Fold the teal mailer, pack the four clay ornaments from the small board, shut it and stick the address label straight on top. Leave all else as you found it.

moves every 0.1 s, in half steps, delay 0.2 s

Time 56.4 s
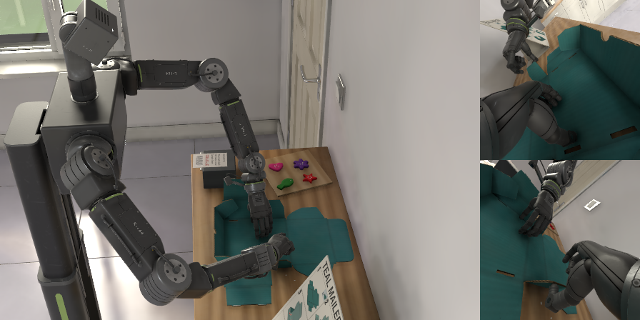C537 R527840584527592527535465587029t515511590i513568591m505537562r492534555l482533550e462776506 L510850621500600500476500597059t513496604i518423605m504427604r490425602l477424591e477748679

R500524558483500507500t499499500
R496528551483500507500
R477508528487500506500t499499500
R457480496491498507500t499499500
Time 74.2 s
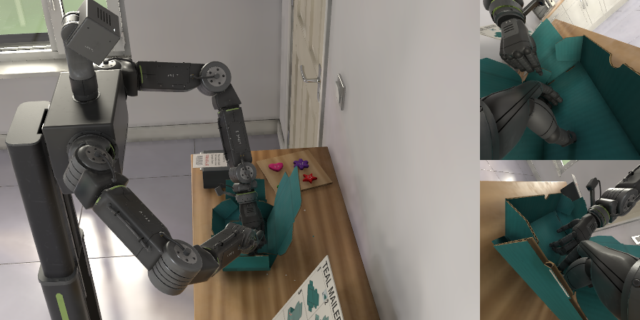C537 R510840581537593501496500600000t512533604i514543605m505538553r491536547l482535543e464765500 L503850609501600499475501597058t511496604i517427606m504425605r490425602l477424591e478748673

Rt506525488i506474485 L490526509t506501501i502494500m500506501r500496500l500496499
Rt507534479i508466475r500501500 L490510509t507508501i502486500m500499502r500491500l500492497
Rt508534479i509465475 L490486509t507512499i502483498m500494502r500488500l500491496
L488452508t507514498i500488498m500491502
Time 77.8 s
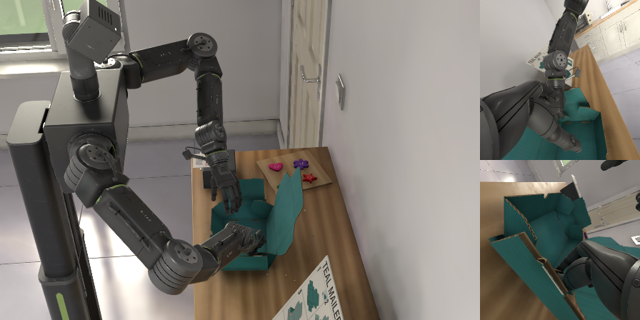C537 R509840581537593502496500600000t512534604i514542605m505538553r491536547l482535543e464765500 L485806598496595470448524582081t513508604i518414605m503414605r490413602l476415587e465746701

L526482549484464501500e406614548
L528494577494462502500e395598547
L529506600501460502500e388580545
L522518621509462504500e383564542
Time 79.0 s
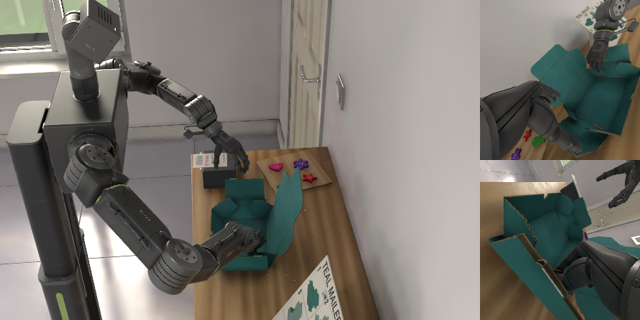C537 R509840581537593501496500600000t512533604i514542605m505538553r491536547l482535543e464765500 L489811648506599486412512545081t513508604i518414605m503414605r490413602l476415587e415773721

L482506553518496505500e472488510
L487502535513498502500e483494505
hold
hold
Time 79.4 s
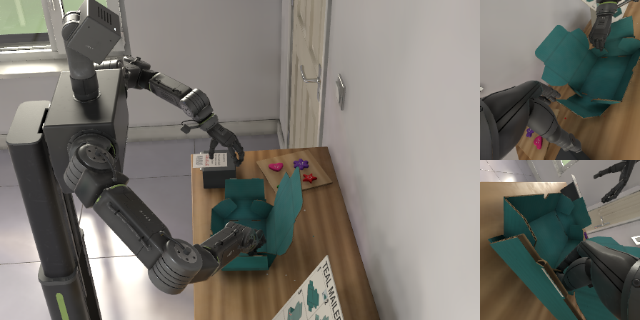C537 R509840581537593501496500600000t512533604i514542605m505538553r491536547l482535543e464765500 L485812659503600497410504543081t513508604i518414605m503414605r490413602l476415587e409771723

hold
L498500501
hold
L496502501500498500500
L493518510498490494500
L488542522497482488500
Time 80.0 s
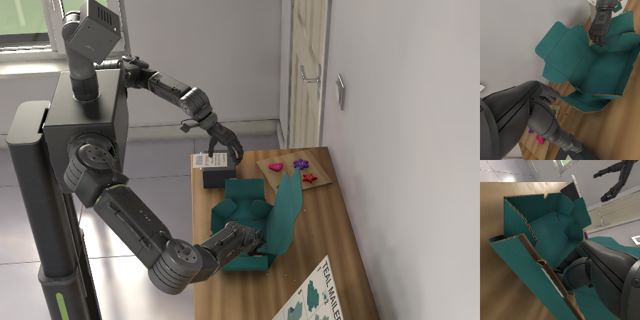C537 R509840581537593501496500600000t512533604i514542605m505538553r491536547l482535543e464765500 L485812660503600498410504543081t513508604i518414605m503414605r490413602l476415587e409770723

L483568528493476481500
L482584524491476476500
L485590515490480474500
L488590503493486475500
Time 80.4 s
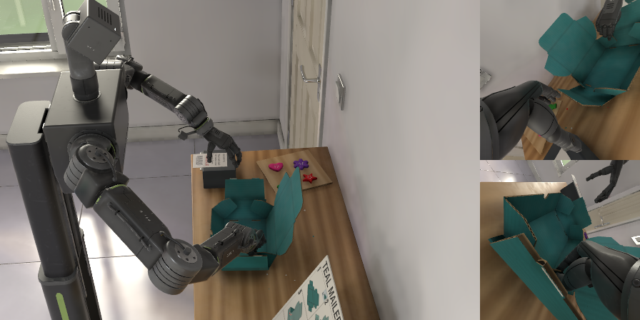C537 R509840581537593501496500600000t512533604i514542605m505538553r491536547l482535543e464765500 L484822664513599495406514531081t513508604i518414605m503414605r490413602l476415587e399772722

L491568498497492482500
Rt508534479
hold
hold
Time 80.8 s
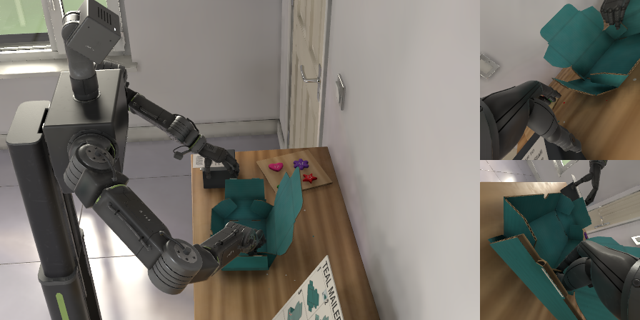C537 R509840581537593501496500600000t512533604i514542605m505538553r491536547l482535543e464765500 L482834665525597494407526525081t513508604i518414605m503414605r490413602l476415587e390781715

hold
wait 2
L499498496
hold
hold
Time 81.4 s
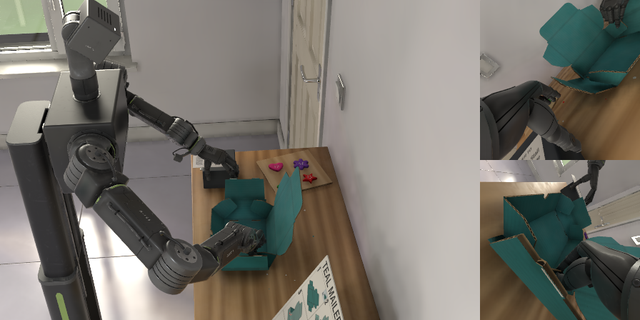C537 R509840581537593501496500600000t513533604i514542605m505538553r491536547l482535543e464765500 L483835665525597494407526525081t513508604i518414605m503414605r490413602l476415587e389782715

hold
R493504498500504500500 L488500466498498492500
R486504496500506500500 L479500435495498483500
R479510493500506494500 L479494412492494471500
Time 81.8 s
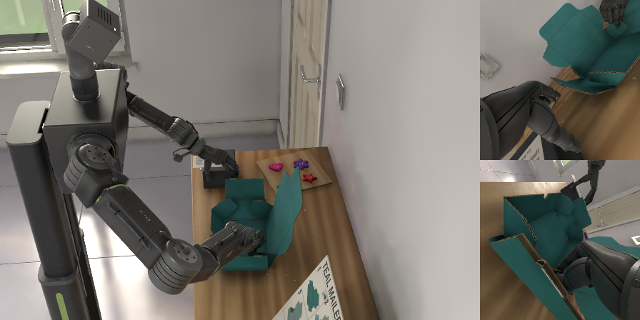C537 R509840581537593501496500600000t513533604i514542605m505538553r491536547l482535543e464765500 L483835664525597494407526525081t513508604i518414605m503414605r490413602l476415587e389782715

R475516493500504485500 L485488411491492463500
R472528496499502482500 L489494412490492457500
R472536498499500482500 L490504415489492455500
R477538498 L489514418491492455500
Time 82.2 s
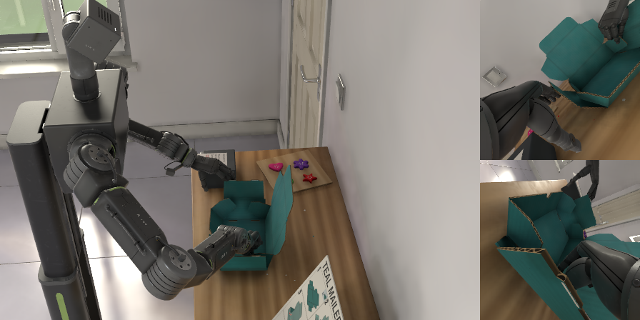C537 R506842581543590500499500600000t512533604i514542605m505538553r491536547l482535543e459770498 L480833648545589490413546519081t513508604i518414605m503414605r490413602l476415587e376796694

R485534498 L488520422491492455500
R493528498 L493522431494492456500i500501500
R496526499t506534479 L495522441493490460500
R498526499 L499514461494492473500
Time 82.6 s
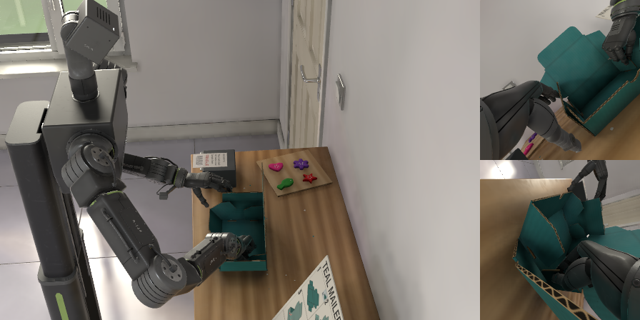C537 R503845581548588501499500600000t511534603i514542605m505538553r491536547l482535543e455774498 L480835635568573489428569512081t513508604i517413605m503414605r490413602l476415587e363801658

hold
L503502495499498496500i502501501
Li502502501
Li503502501
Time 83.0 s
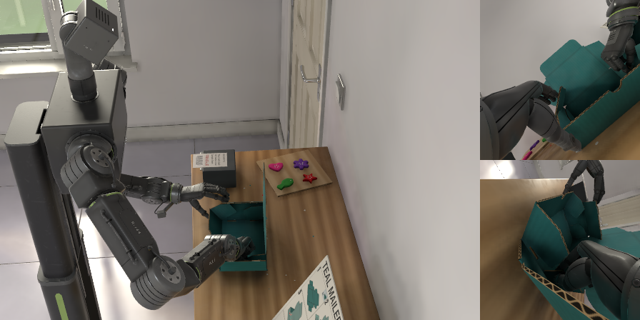C537 R503846581548588501499499600000t508534603i514542605m505538553r491536547l482535543e455775498 L479837629577563490437577508081t513508604i516413605m503414605r490413602l476415587e363800639

L502500501t500494501i502502501m500503500r500502500l500502501
R495520497 L504498499500502500500t500489501i501501500m500509500r500508500l500506503
R491522496 L506496498499504498500t500486501i501500500m500512500r500511500l500509504e502506520
L508496500501506496500m500512500r500511500l500509503e505508526
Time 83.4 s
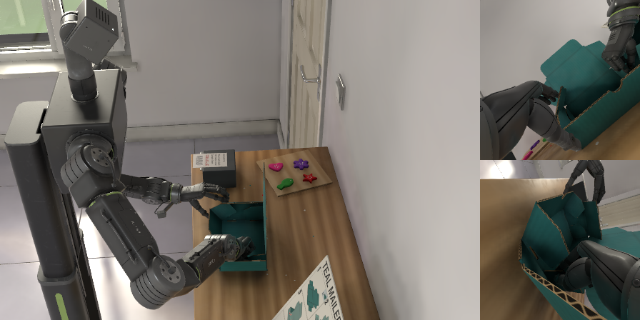C537 R503846581548588501500499600000t508534603i514542605m505538553r491536547l482535543e455775498 L479837630577563490437577508075t513503604i517413605m503417605r490415602l476417588e363800639

L510496499500506494500t500495501i501502501m500499500r500501500l501500500e507510525
L510496499500506494500t500499501i500503501l500497499e510510520
L511496501t500493500i500509501m500500499r499500500l500499500e510510522
L513496501499504496500m500504500r500505500l500504501e511510524
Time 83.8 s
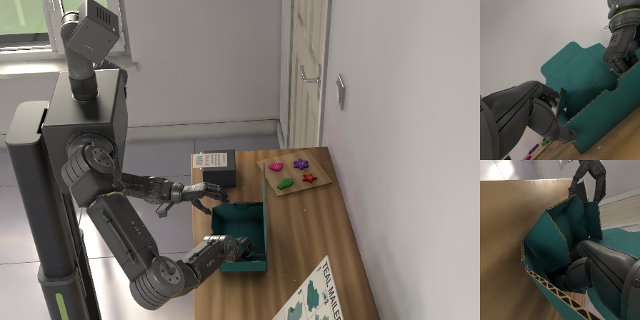C537 R502847580548588501500499600000t506535602i514543605m505538553r491536547l482535543e454775497 L481836629578561487440579509064t513496605i517416606m503422605r490422602l477421590e364801643

L513496501499504498500i501506500
L513496501500504500500
L511494501501504504500t500496499l500501500
L511494501501504504500t500495499i500502500m500501500r500501500
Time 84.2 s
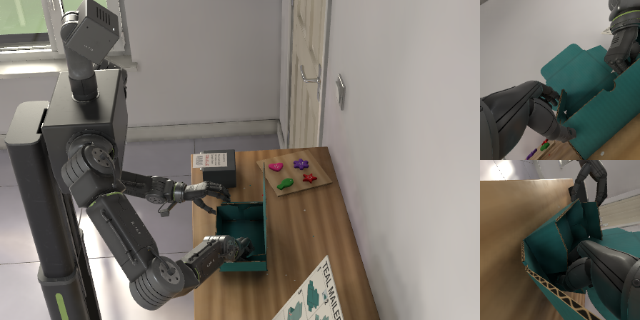C537 R502847580548588501500499600000t506535602i514543605m505538553r491536547l482535543e454775497 L483835629579559485441580511055t513492605i517422606m503426605r490427602l477425591e366803647

L508496500501504502500t500494500i500502500r500502500l500502500
Lt500493500i500503500m500502500l500502500
Lt500493500m500503500r500503500l500502500
hold
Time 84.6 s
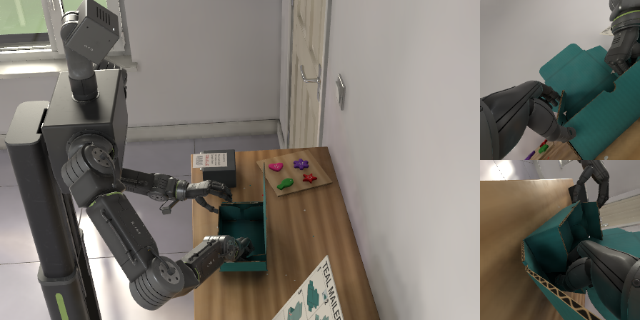C537 R502847580548588501500499600000t506535602i514543605m505538553r491536547l482535543e454775497 L484834629578561484441580512053t513491605i517424606m503427605r490428602l477427591e367803650

Li501503500l500502500
Lt500494499m500502500r500502500
Lt500494499i501504500
Lt500493499m500502500l500501500
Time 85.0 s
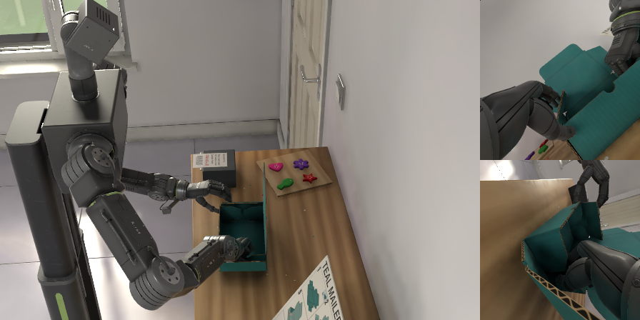C537 R502847580548588501500499600000t506535602i514543605m505538553r491536547l482535543e454775497 L484834629578561484441580512049t513489605i517425606m503430605r490431602l477430591e367804650

Li500504500m500502500r500502500l500502500
Li500504500
Lr500502500l500502500
Lt499498500
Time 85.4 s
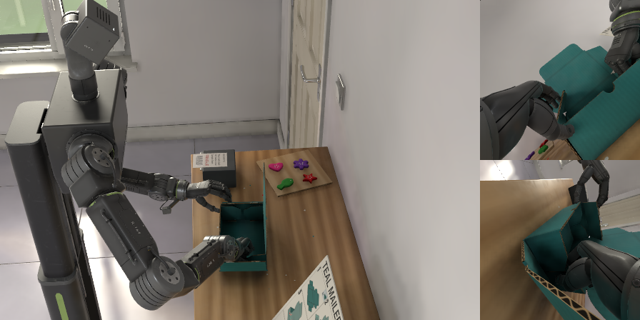C537 R502847580548588501500499600000t506535602i514543605m505538553r491536547l482535543e454775497 L484834629578561484441580512045t513486604i517426606m503432605r490433602l477431591e367804650

R495518497 L504498501503506510500t499499500i501502500
L510498499506512519500t499500500
L512496499508518527500
L514496498508520529500t500499500i500501500
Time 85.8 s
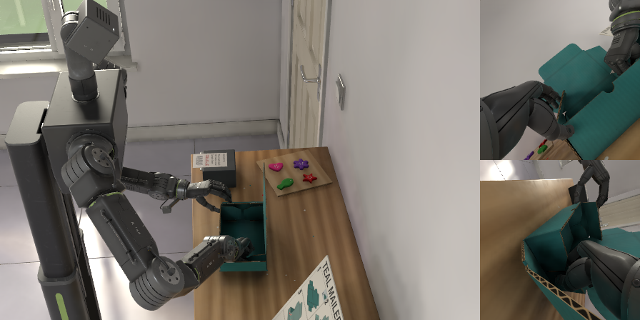C537 R502847580548588501500499600000t506535602i514543605m505538553r491536547l482535543e454775497 L484834629576563483439578514046t513487604i517426606m503432605r490434603l477432591e367804652

L512498497508522527500m500499500
R495518497 L509502495509526524500
L507504494509528523500
L507506496510530522500t499497500i501500500
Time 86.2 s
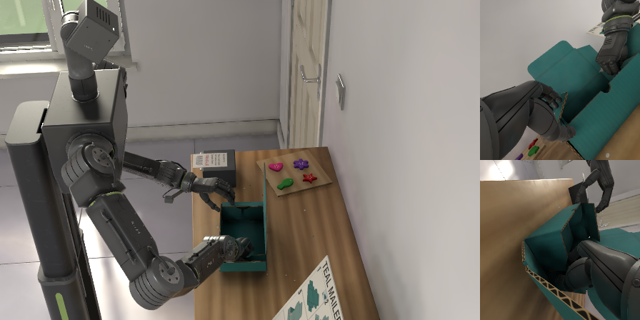C537 R502847580548588501500499600000t505535602i514543605m505538553r491536547l482535543e454775497 L486834628561576477429565527048t513490604i517427605m503432605r490434603l477432591e378804679

L505506496511528524500
L505508496513524523500
L505508494514520525500
L507510494515518525500t499498500
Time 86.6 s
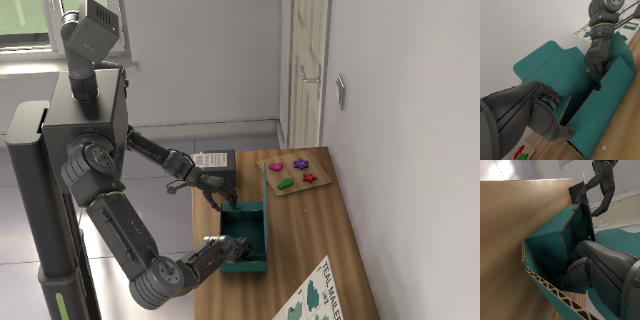C537 R502847580548588501500499600000t505535602i514543605m505538553r491536547l482535543e454775497 L486835628546585474426553542048t513489605i517427605m503431605r490434603l477432591e393799698

L505510494515518523500
L505510494515518523500
L504512493515518523500
L504512493517516522500
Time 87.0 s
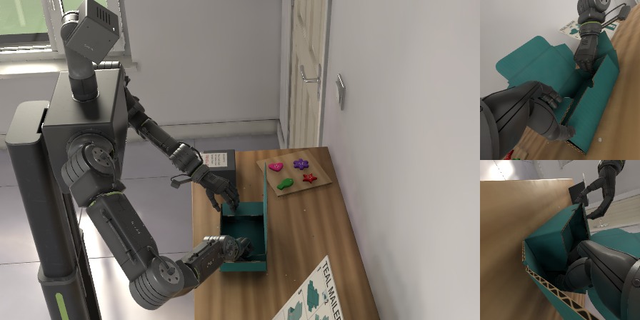C537 R502847580548588501500499600000t505535602i514543605m505538553r491536547l482535543e454775497 L486836627532592478425539553048t514489605i518427605m503431605r490434603l477432591e407794706

L504516493517516524500
L504518493520514527500
L505520494523510529500
L505520494525506528500
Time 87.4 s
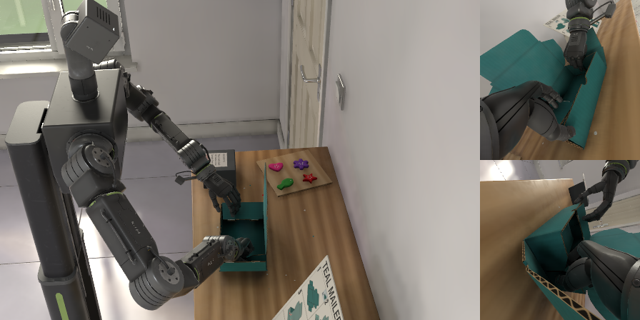C537 R502847580548588501500499600000t505535602i514543605m505538553r491536547l482535543e454775497 L486838626517597485426523563048t514489605i518427605m503431605r490433602l477432591e419790708

L505516494519504522500
L503510497
hold
hold
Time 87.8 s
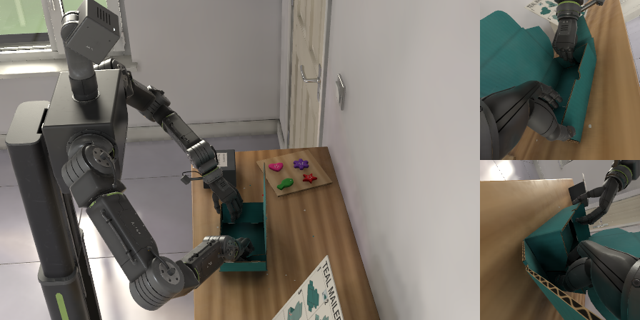C537 R502847580548588501500499600000t505535602i514543605m505538553r491536547l482535543e454775497 L487840626505600496426506567048t514489605i518427605m503431605r490433602l477432591e426790706

R493512498 L498506501503498503500
R494506500 L499508502504496507500
R496500499499500502500 L501508502507494510500
R496496499 L501508502510492512500
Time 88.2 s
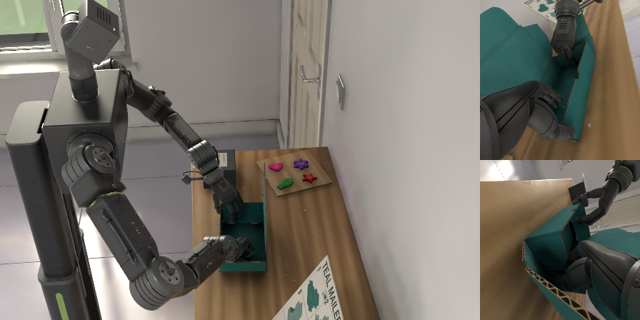C537 R502847580548588501500499600000t506535602i514543605m505538553r491536547l482535543e454775497 L487841626503600498425503567048t514489605i518427605m503431605r490432602l477432591e427790705

R498496499498500501500 L500508500510490512500
R499496498 L500508500510490512500
R499496498 L500508500507492510500
R500496500 L500506500507492509500
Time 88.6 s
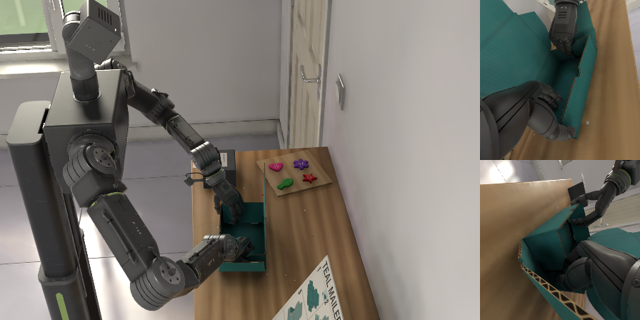C537 R502846580547588500500500600000t507534603i514543605m505538553r491536547l482535543e454775497 L487842626496600503422494562048t513489605i518427605m503431605r490433602l477432591e429792702

L501506502
L501504502503498503500
hold
Rt509533479i508465474
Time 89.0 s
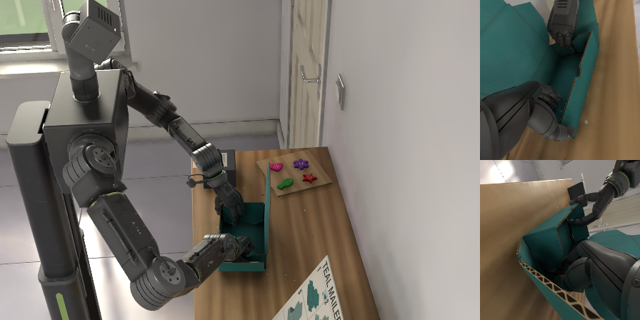C537 R502845580547588500500500600000t507534603i514542605m505538553r491536547l482535543e454774497 L487843626492599506420490560047t513489605i518427605m503431605r490433602l478432591e431792701

hold
hold
hold
R496500501
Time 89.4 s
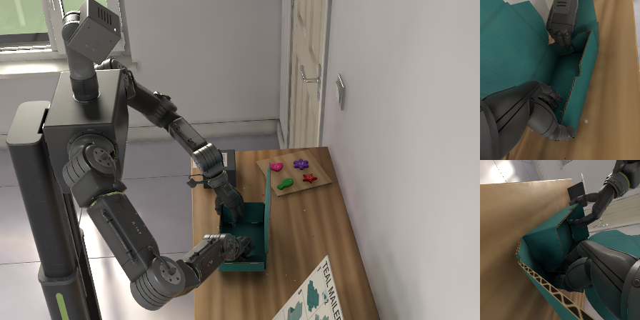C537 R502845580547588500500500600000t507534603i514542605m505538553r491536547l482535543e454774497 L487843626491599507421489560048t513489605i518427605m503431605r490434602l478432591e431792700

R494500502
hold
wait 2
R492508502500502500500
R487514504500504500500 L497500503t500501500m500499500r499499500l500501501
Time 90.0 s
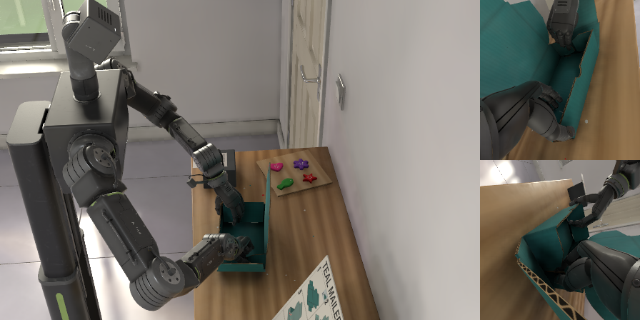C537 R502845580547588500500500600000t507534603i514542605m505538553r491536547l482535543e454774497 L487843626491599507421489560048t513489605i518427605m503431605r490434602l478432591e431792700

R487516504 L494502508494510493500t500504500m500497500r499495500l499494501
R488516503498502501500 L492506515488524487500t500506500m500495500r499493500l499493500
R492516502 L489510520482532482500r500493500l500494499
R495516504 L488510524480536483500r500495500l500498499
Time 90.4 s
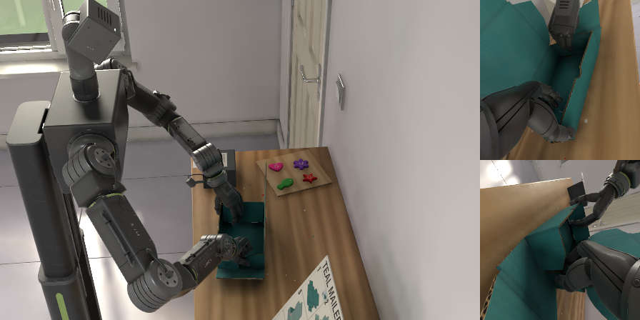C537 R501847580547588500502499600000t505534602i514542605m505538553r491536547l482535543e452776497 L486843627495600504424493565052t513492605i518427605m503429605r490429602l477426592e429791703

R495514504498500501500 L490508524486538487500
L495504520492538494500r500499499
L499502519498538499500l499497499
L503500516498540501500
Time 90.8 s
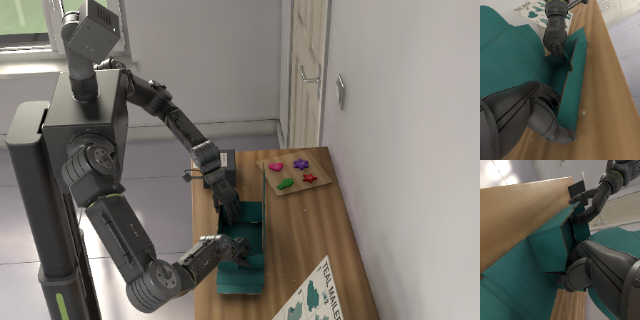C537 R500847581548588499503499600000t505534602i514542605m505538553r491536547l482535543e451777497 L485845630503600496440505580056t513495605i518427605m503427605r490424602l478426592e428785710

L505500517501542502500r500501500l498497499
L506500515501542502500l498497499
L503500512500530500500r500502501l499498499
Lr500503501l500499500
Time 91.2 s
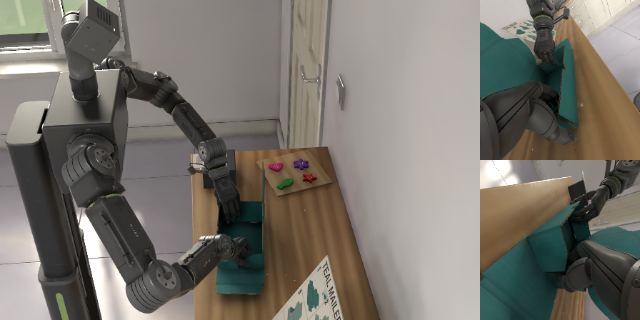C537 R500847581548588499503499600000t505534602i514542605m505538553r491536547l482535543e451777497 L486845633502600495462505592056t513495605i518427605m503426605r490424601l477425592e434779712

hold
Lm500501500r500503500
Lr500503500
Lt500498500i500503500m500503500r500501500l500502500
L501500504500504500500t500495500i500505500m500505500r500499500l500505500
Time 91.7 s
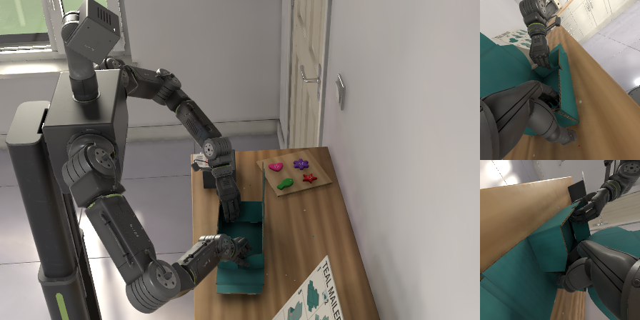C537 R500847581548588499503499600000t505534602i514542605m505538553r491536547l482535543e451777497 L486845633502600495468506595057t513495605i518427605m503426605r489424602l477424592e435778712

L503500503498510499500m499500500
L505502503497514497500t500496500i500505500m500499500l500504500e514492498
L506502500497516497500t500496500i500505500m500499500l500499500
L506502500497516497500t500496500i500500499
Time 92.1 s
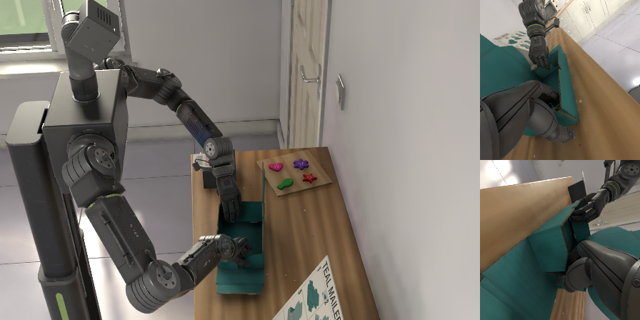C537 R500847581548588499503499600000t505534602i514542605m505538553r491536547l482535543e451777497 L486845633503600494473507596050t513491605i518431605m503426605r489424602l477429592e436777712

L506500498497516497500t500496500i500499500
L506500498498516494500t500496500
L508500498499516496500t500496500
L506500498497516497500
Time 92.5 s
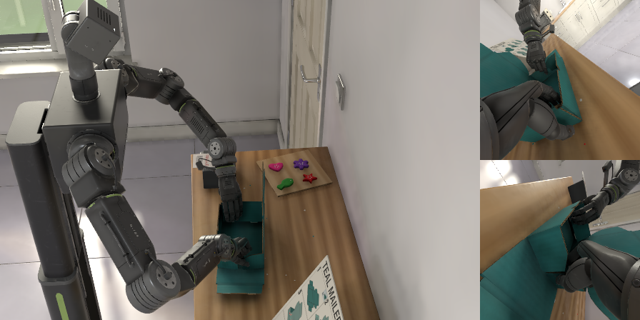C537 R500847581548588499503499600000t505534602i514542605m505538553r491536547l482535543e451777497 L488845633504600492483509598046t513486605i518430605m503426605r489424602l477428592e438777711

L505500496497516497500t500497500
R496508501 L505502496497516497500t500497500
R496504501 L505500496497516497500
L506500498497516497500t499497500
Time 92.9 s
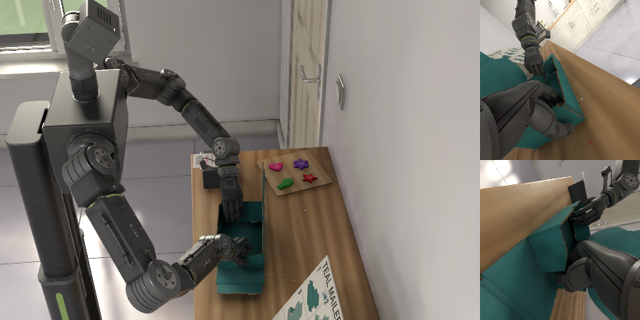C537 R500847581548588499503499600000t505534602i514542605m505538553r491536547l482535543e451777497 L489845632505599490493511599043t513483605i518430605m503426605r489424602l477428592e439778710

L504500499496514495500t499501500
L500502500495510491500t501487497i500508500m500504500r500502500l500501500
L499504502496504487500t502472490i499516498m500509499r500504500l500502500
L497506505497500484500t504462483i499521496m500512498r500506500l500503501
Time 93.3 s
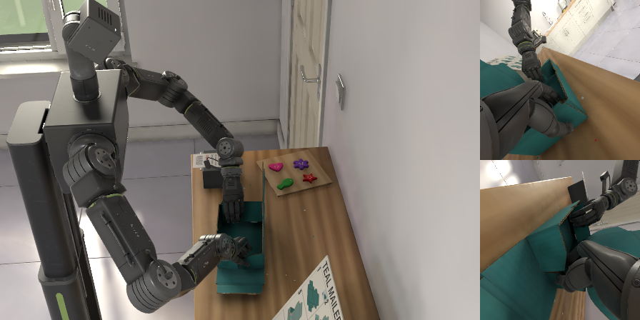C537 R501847581548588499503499600000t505534602i514542605m505538553r491536547l482535543e451777497 L490845632508599487502513599041t513482605i518431605m503426605r489424602l477428592e440778709

L497508503497498484500t503466484r500506500
L498508499497498484500t503467484i500520495m500508499r500506500
L499508498499498482500t503471486i500523494m500508499r500506500
L502508501499496484500i499523493m500508498r500505499l500499500
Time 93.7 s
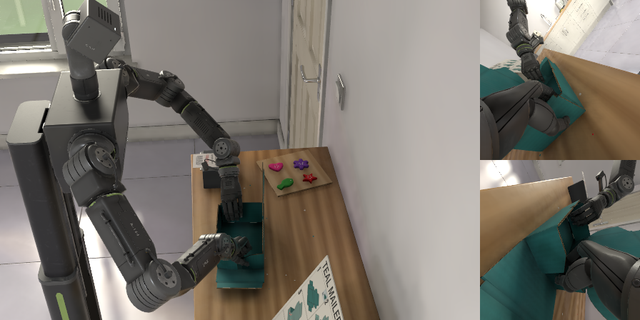C537 R500847581548588499503500600000t506534602i514542605m505538553r491536547l482535543e451777497 L490847634515598486502514599023t514471602i518436605m503436604r489430602l477430592e437779710

L506508505501498487500t502473487r500505499
L506508505500498492500r500505499
L504506501t502477489i499521493r500504500
Lt503479490m500507498r500504500l500499500
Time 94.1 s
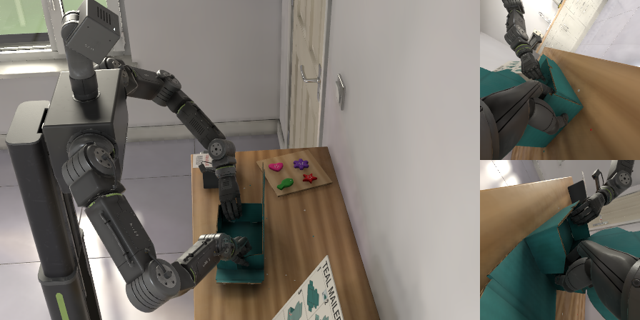C537 R500847581548588499503499600000t506534603i514542605m505538553r491536547l482535543e451777497 L490847635525596486503514599015t513466601i518439605m503438604r489437601l477429592e435779711

hold
Li499522493r500504500
hold
hold
R500500500 L503504495508500500500t502480490r500505499
